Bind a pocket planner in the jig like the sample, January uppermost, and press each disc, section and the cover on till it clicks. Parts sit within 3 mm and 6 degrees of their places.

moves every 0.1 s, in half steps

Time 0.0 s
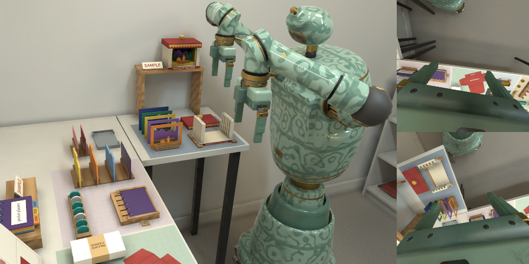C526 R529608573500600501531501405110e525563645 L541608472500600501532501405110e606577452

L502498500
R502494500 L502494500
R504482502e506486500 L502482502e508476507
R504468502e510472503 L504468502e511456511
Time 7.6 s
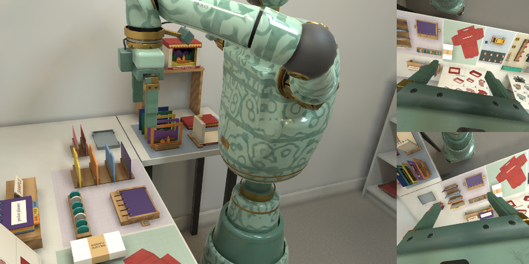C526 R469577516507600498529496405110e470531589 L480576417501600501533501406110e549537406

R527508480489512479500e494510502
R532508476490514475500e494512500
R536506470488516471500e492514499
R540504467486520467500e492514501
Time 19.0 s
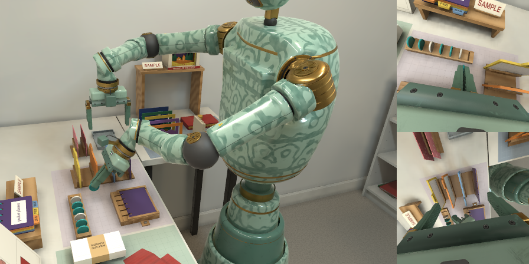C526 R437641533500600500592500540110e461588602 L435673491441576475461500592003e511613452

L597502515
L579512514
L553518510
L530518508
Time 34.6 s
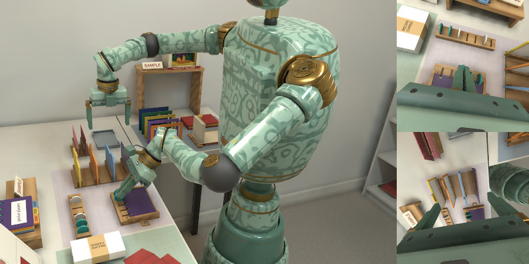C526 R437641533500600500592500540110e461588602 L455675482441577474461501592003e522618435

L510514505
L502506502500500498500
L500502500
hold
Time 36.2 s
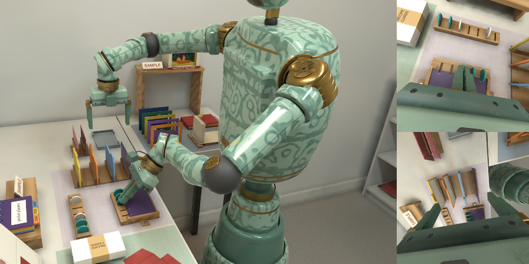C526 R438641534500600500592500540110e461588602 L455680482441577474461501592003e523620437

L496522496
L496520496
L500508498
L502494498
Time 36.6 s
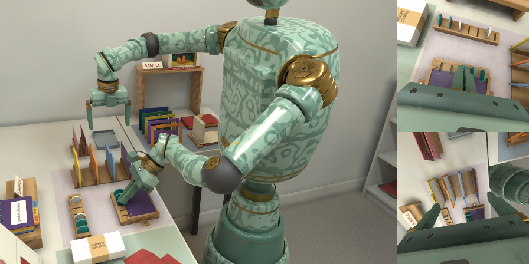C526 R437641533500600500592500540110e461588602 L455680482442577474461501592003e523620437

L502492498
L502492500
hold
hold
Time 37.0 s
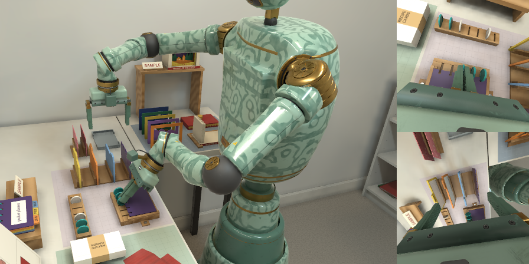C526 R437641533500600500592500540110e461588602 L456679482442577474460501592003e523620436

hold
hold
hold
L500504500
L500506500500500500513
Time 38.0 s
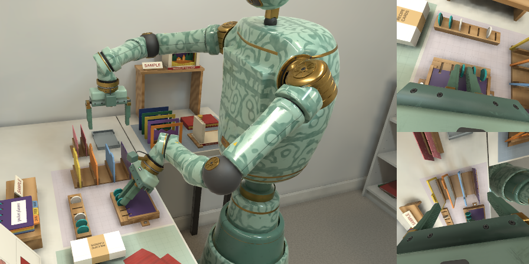C526 R437641533500600500592500540110e461588602 L456680482442577474461501592016e523620436

L494478496
L479466484
L462462471
L447476448
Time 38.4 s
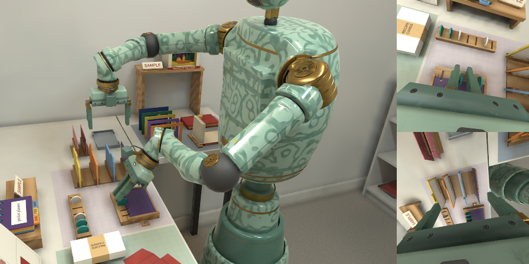C526 R437641533500600500592500540110e461588602 L451673479442577474460501592016e521616434

L439494430
L435502421500500502500
L437504421
L450504436
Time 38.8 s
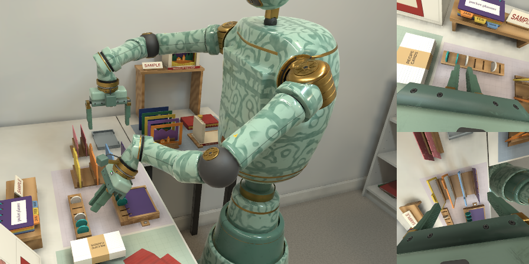C526 R437641533500600500592500540110e461588602 L437673462442577474460501592016e520611430

L465502457500500502500
L481500479
hold
hold
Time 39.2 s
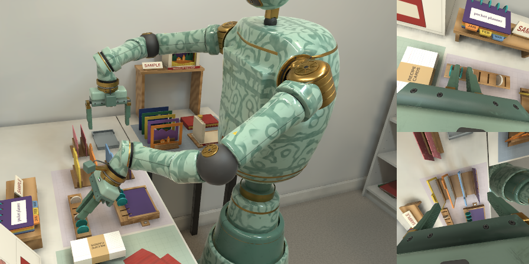C526 R437641533500600500592500540110e461588602 L432674457441576474460500592016e519609430

L502500500
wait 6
L500500502
hold
L502498502
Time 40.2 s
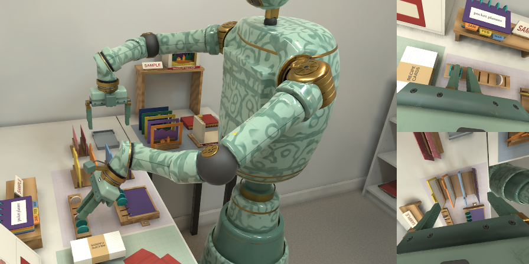C526 R437641533500600500592500540110e461588602 L432674457441576474460500592016e519609430

hold
hold
L500506500
L500512500
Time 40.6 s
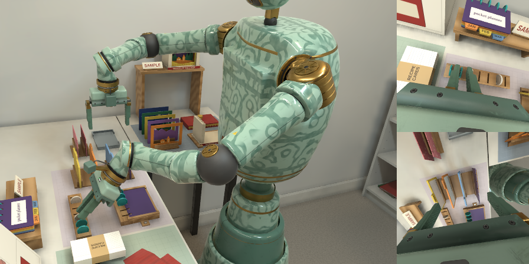C526 R437641533500600500592500540110e461588602 L432674457441576474460500592016e519610430

L502520500
L502526500
L502522500
L502514500
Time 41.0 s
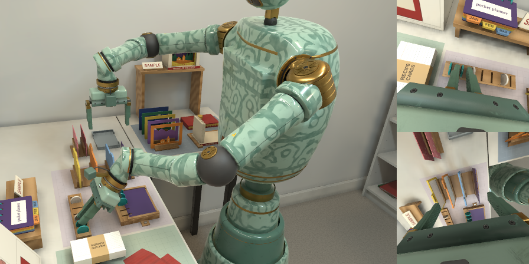C526 R437641533500600500592500540110e461588602 L432679457441576474460500592016e519612432

L500506500
L500502500
hold
hold
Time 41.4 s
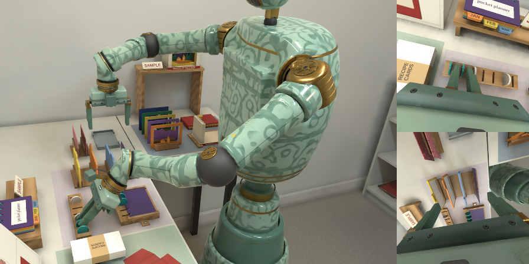C526 R437641533500600500592500540110e461588602 L432680457441576474460500592016e519612433

L502498500498500500484
hold
hold
hold
L500492500
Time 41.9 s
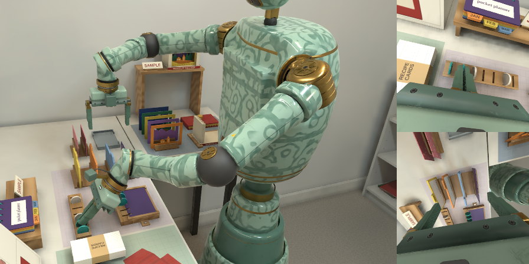C526 R437641533500600500592500540110e461588602 L432680457441576473460501592003e519612433

L500480500e495486492
L510470507
L525466520
L544472533
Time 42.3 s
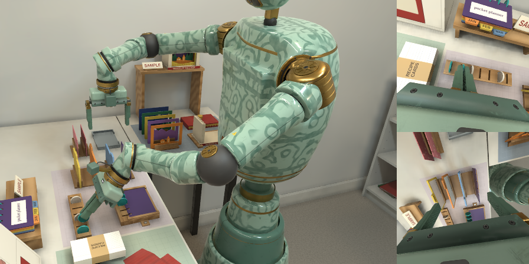C526 R437641533500600500592500540110e461588602 L434675459441576473460501592003e519610430

L565486551502500498500
L578496560
L582500562
L572506553
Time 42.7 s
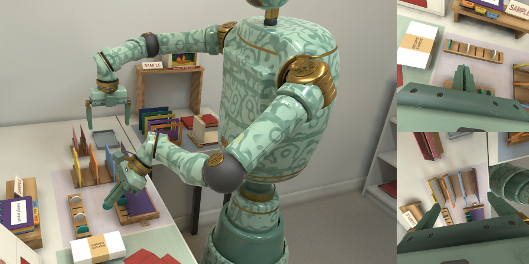C526 R437641533500600500592500540110e461588602 L450673471441577474461500592003e524614428

L553516538
L533520522
L513516509
L504508504
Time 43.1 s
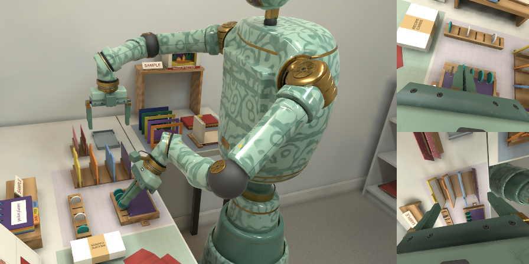C526 R437641533500600500592500540110e461588602 L458676476442577474460501592003e526618430

L502504502
hold
hold
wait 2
L502504500
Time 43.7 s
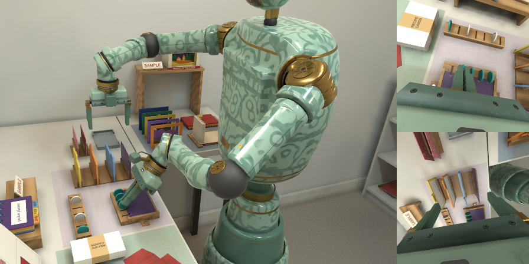C526 R437641533500600500592500540110e461588602 L458677476442577474460501592003e526619430

L502510500
L504510498
L504506496
L500504502
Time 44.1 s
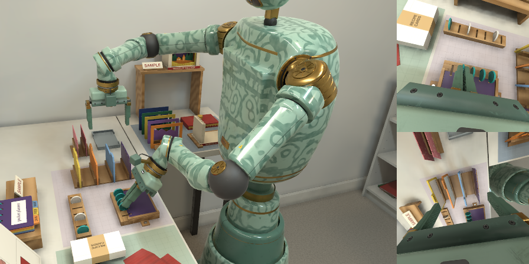C526 R437641534500600500592500540110e461588602 L458678476441577475461500592003e526619430

L498504506
L500506504
L502506500
L498512498
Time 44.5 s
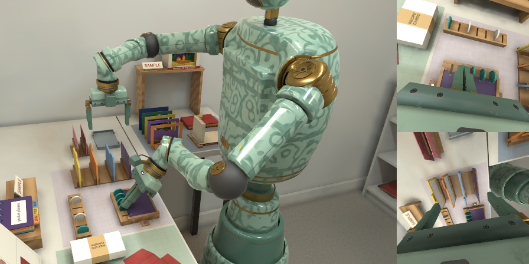C526 R437641533500600500592500540110e461588602 L458679477441577474460501592003e526620431

L496520496
L496522496
L496520496
L498508498
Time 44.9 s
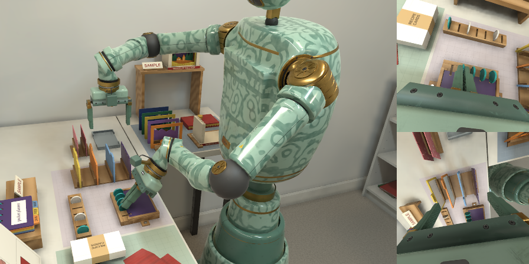C526 R438641534500600500592500540110e461588602 L458679477441576474460501592003e526620431

L502496498
L502494498
hold
hold
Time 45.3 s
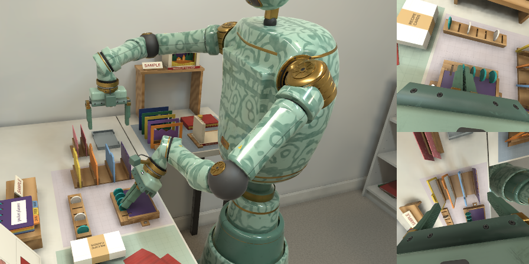C526 R437641533500600500592500540110e461588602 L458679477442577474460501592003e526619431

hold
L500498500
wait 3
L502502500
R502502498500500500460 L502504500500500500513
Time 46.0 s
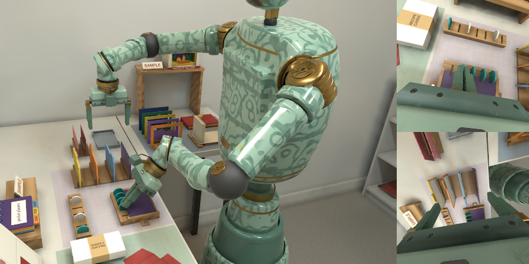C526 R437641533500600500592500540110e461588602 L458679477442577474460501592003e526619431

R505512490500500500460
R510524479500500500460
R515542461500500500460 L500492500
R520556449500500500460 L496484498e492488495
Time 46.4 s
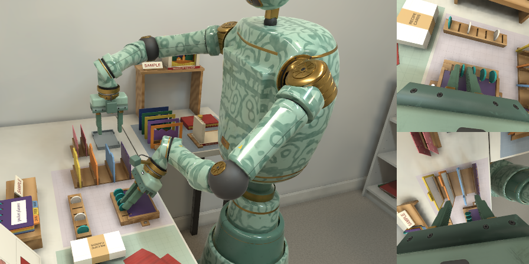C526 R439647529500600500592500540039e461592598 L458679477442577474460501592016e526619431

R517554457498500500485 L487472491
R512544471 L477466484
R507530486 L464472469
R502516496 L453484453
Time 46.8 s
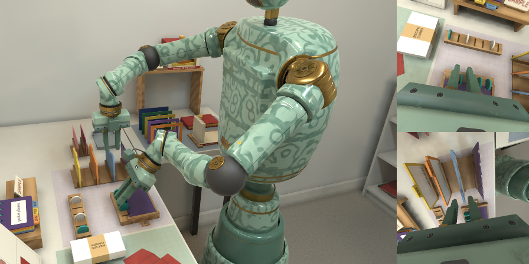C526 R442657521501600499592500540024e462598591 L453673473442577474460501592016e524615428

R500506500 L446496438
L447504432
L449506432
L450506436
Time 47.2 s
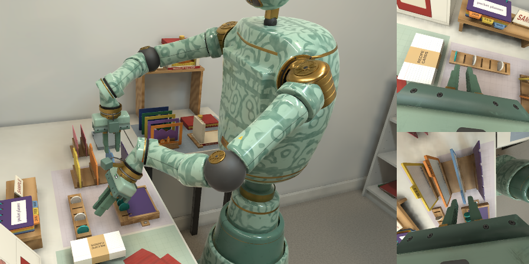C526 R441658521500600499592500540024e462598591 L441673458442577474460501592016e523610425

L461504451
L476502468498500502500
L489500483
hold
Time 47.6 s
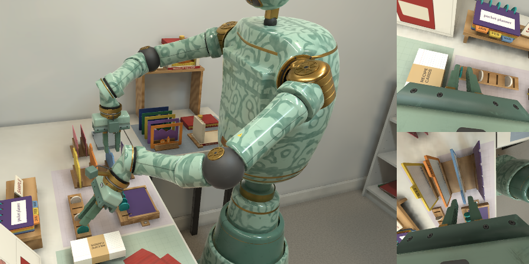C526 R441658521500600499592500540024e462598591 L435674450441577474460501592016e522608425

hold
hold
hold
L502506500
L502512500
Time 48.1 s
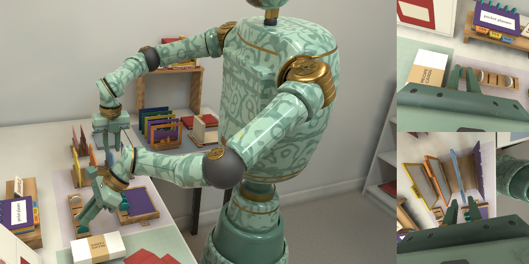C526 R441658521500600499592500540024e462598591 L435674450441576473460501592016e522608425

L502520500502500500500
L502526500
L500522502
L500514502
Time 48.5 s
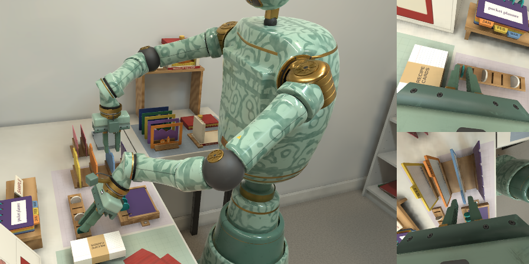C526 R441658521500600499592500540024e462598591 L435679450441577474460501592016e522610427

L502508500
hold
R502500500
L500498500500500500484
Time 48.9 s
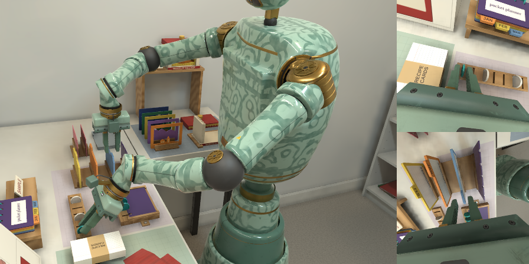C526 R441658521500600499592500540024e462598591 L435681450441577474460501592016e522611427

hold
hold
hold
L502496500
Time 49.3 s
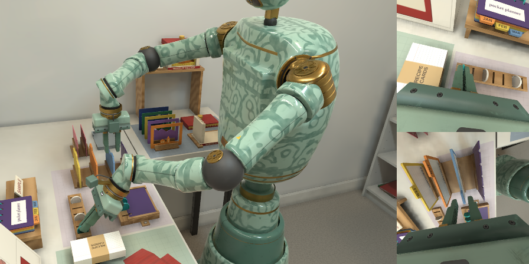C526 R442658521500600499592500540024e462598591 L435680450441577474460500592003e522611427

L502486500
L504474502
L515468511
L532468526
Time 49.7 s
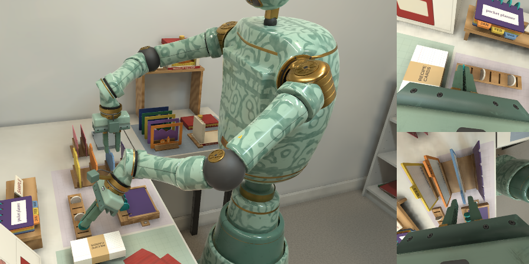C526 R442658521500600499592500540024e462598591 L436676451441577474460500592003e523609425

L555478546
L572490561e514512495
L580498564
L578502562500500498500
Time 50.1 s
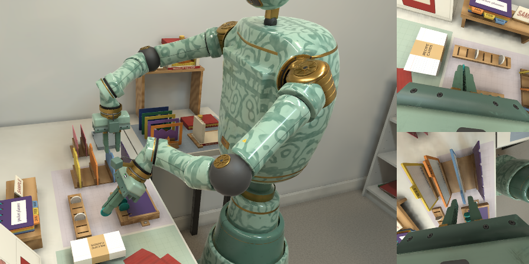C526 R442658521500600499592500540024e462598591 L451673463441577474460500592003e527612423

L563510549
L542518533
L523518518
L510514507
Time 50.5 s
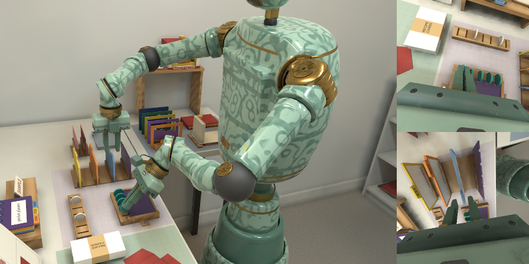C526 R442658521500600499592500540024e462598591 L460676471442577474460501592003e529617425

hold
hold
hold
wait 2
R500502500 L500506500
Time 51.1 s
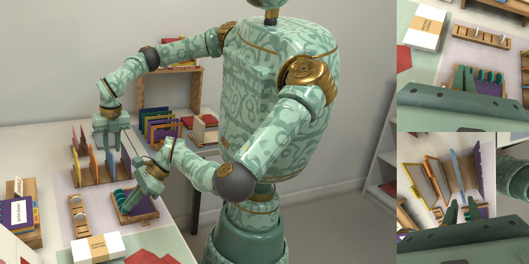C526 R442658521500600499592500540024e462598591 L461677471442577474460501592003e529617425

R502506500 L500512500
R502512500 L502510498
R500518500 L504504496
R500516500 L502502502
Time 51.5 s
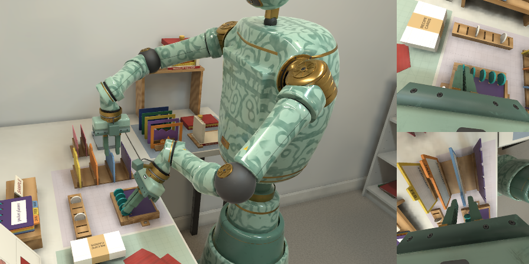C526 R441661521501600499592500540024e463600591 L461678470441577475461500592003e530618425

R502510500 L499504508
R502506500500500502500 L500504504
L500506500
L498514498
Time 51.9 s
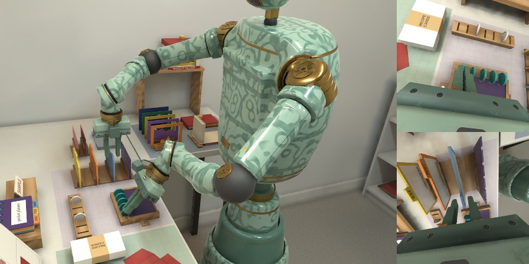C526 R442662521500600499592501540024e463601591 L461680471442577474460501592003e529618426

L494518496
L494520496
L496518498
L500506498
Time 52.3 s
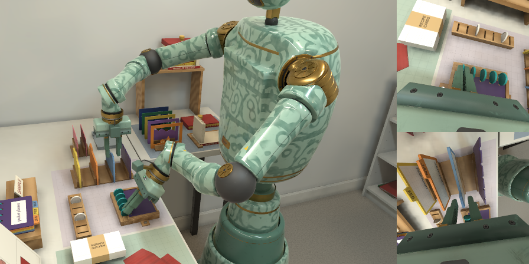C526 R442662521500600499592501540024e463601591 L461680471441577474461501592003e529618427

L502494500
L502492500
L502492500
hold
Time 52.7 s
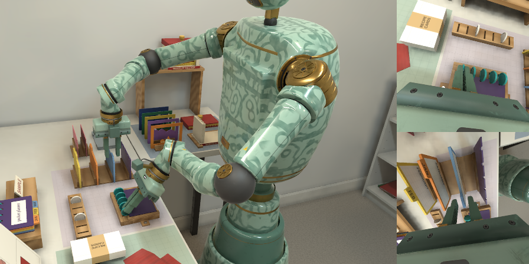C526 R442662521500600499592501540024e463601591 L461679471442577474460501592003e529618426

hold
hold
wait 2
R500498500500500500476 L500502500
R500496500 L500504500500500500513
